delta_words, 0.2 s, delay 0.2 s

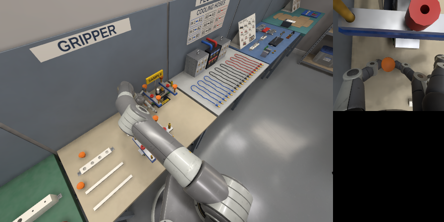R -184 845 674, 27 93 26, 69 0 -73, 27, tips 0 -28 176, 30 120 161, 0 23 178, -30 120 161. Base. Camera 1725, 0 80 59, 100 0 0

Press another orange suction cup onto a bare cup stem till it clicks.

R left 6 up 20 near 5 close 19t500512496i500488509m500484494r500488508 B500500500
